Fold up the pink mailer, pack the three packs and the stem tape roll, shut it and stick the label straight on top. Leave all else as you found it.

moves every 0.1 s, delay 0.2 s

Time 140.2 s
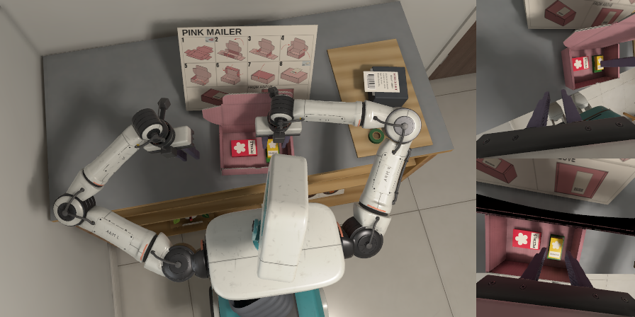C571 R531825375500600500600500504049e604754361 L467811359531595502595469504030e395781314

R556491498e548508480
R563498499500502499500e553514476
R564499499500503499500e551517473
R563499501499503499500e548521471
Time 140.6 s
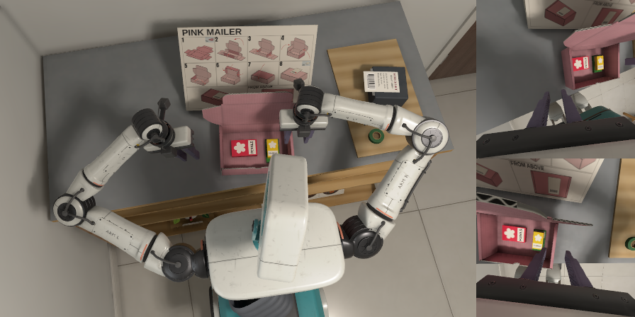C571 R550816374499600500600501502049e618752353 L467811359531595502595469504030e395781314

R564500504499503499532e541523471
R563501508500503499500e535525472
R562501512500503499500e528523474
R561502516500503498500
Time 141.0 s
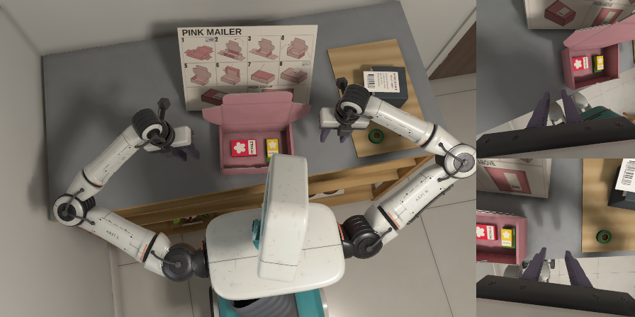C571 R578816375499600500600501498049e640762340 L467811359531595502595469504030e395780314

R561502520500503498500
R561502521500503499500
R557503520500503499500
R536506512
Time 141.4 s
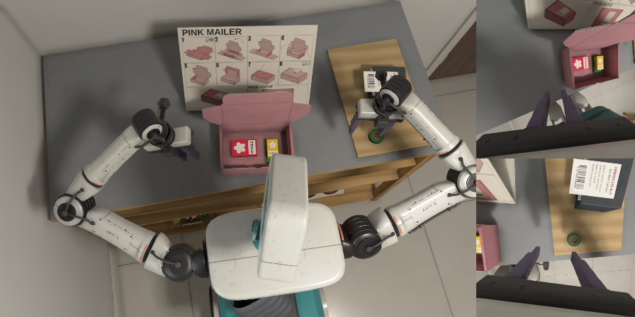C571 R601816381499600500600501494081e650772330 L467811359531595502595469504030e395780314

R513509505
R502506502
hold
hold
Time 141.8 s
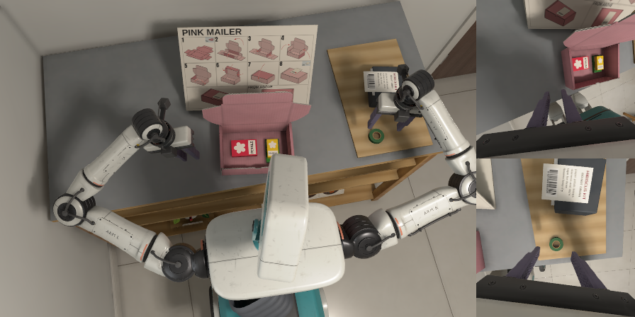C571 R617819387499600499600501491081e653777326 L467811359531595502595469504030e395780314

hold
R499516500
R499533499
R500539499e505509492
R500536499
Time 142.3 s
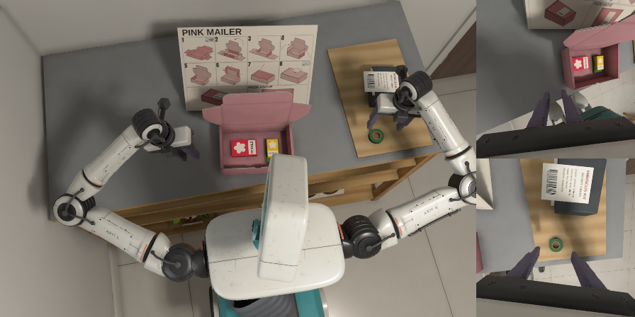C571 R617822387500600500600500491081e654778326 L467811359531595502595469504030e395780314

R500528500
R500521500500500500460
R500512500500500500460
R500506500500500500460
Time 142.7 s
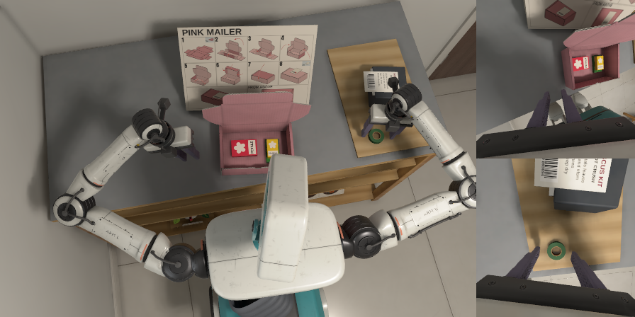C571 R617837387500600499600500491081e655782324 L467811359531595502595469504030e395780314

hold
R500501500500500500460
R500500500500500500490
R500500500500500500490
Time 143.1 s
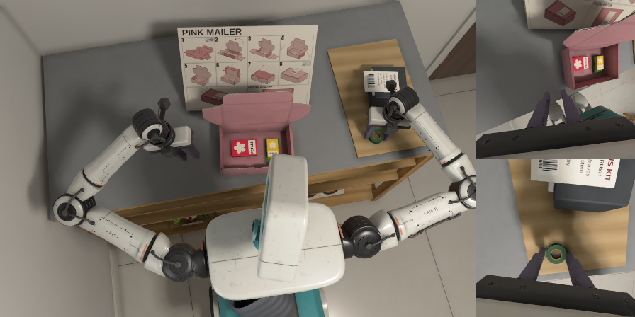C571 R617841387500600499600500491054e655782323 L467811359531595502595469504030e395780314

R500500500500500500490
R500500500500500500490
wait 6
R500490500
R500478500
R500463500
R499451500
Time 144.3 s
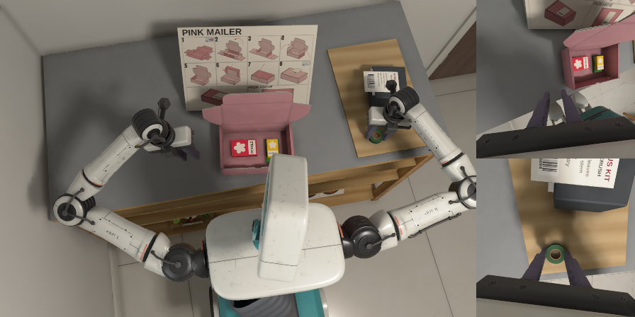C571 R617839387500600499600500491046e655782323 L467811359531595502595469504030e395780314

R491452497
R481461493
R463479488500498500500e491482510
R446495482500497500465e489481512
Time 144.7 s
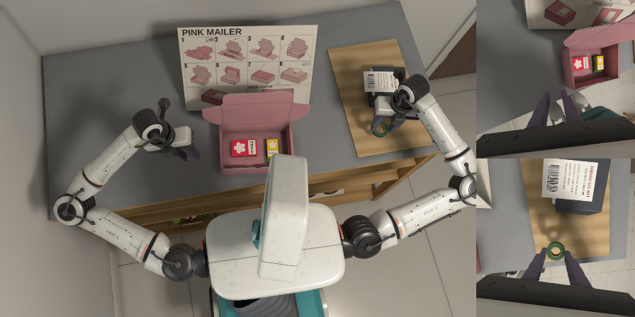C571 R615820386500600500600500491046e653777326 L467811359531595502595469504030e395780314

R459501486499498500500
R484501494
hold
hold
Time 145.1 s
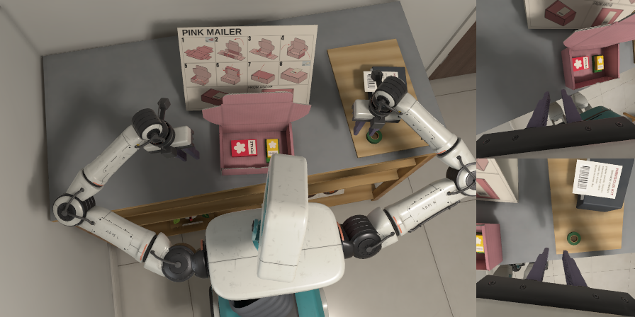C571 R597815380501600500600499494036e649770331 L467811359531595502595469504030e395780314

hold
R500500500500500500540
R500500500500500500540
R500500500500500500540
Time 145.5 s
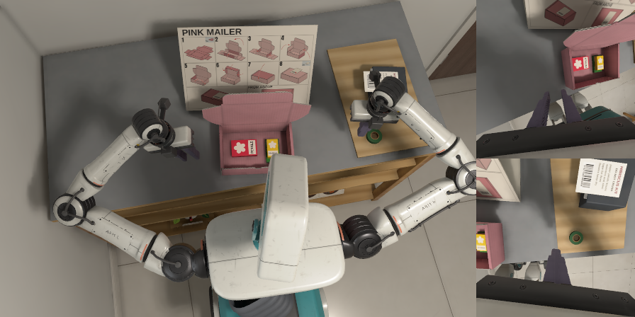C571 R597815380500600499600500494000e649770331 L467811359531595502595469504030e395780314

R500500500500500500540
R500500500500500500540
R500500500500500500540
R500500500500500500540
R500500500500500500540
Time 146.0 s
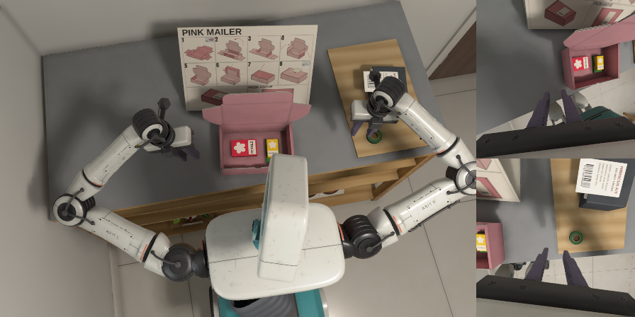C571 R597815380500600499600500494049e649770331 L467811359531595502595469504030e395780314

R500500500500500500523
hold
hold
hold
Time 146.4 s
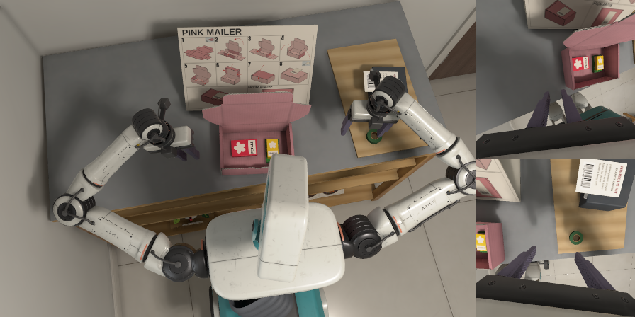C571 R597815380500600499600500494100e649770331 L467811359531595502595469504030e395780314

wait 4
R518501506500501500480
R535503513500502500500
R541504516501502500500
R538504514501502500500
R524507508
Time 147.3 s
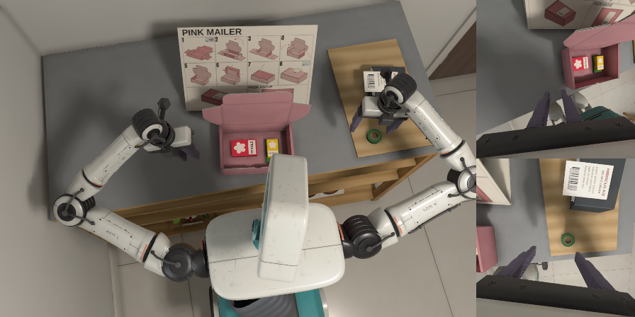C571 R607816383500600499600500492100e651772329 L467811359531595502595469504030e395780314

R508509503
R500506501
hold
hold
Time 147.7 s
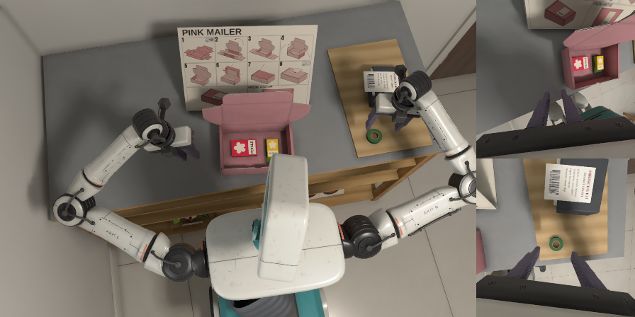C571 R615819386499600500600501491080e653776326 L467811359531595502595469504030e395780314

hold
R500516500
R500532500
R500539499
R499536500
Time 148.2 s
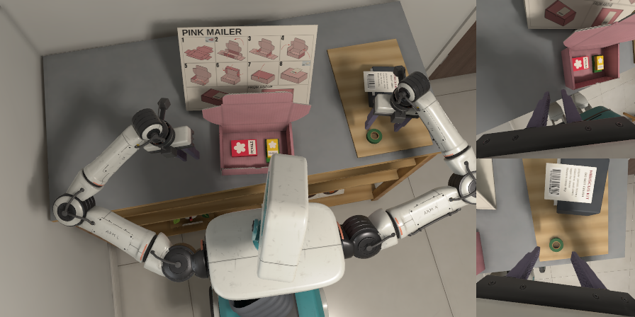C571 R615822387500600500600500491080e653777326 L467811359531595502595469504030e395780314

R499529500e502504496
R500520500500500500460
R500511500500500500460
R500507500500500500460
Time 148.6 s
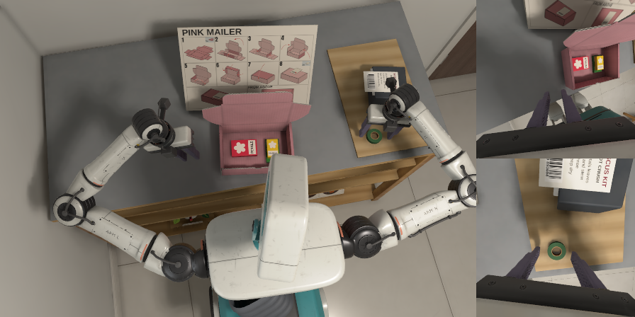C571 R615837386500600500600500491080e655781324 L467811359531595502595469504030e395780314

hold
hold
R500500500500500500460
R500500500500500500490
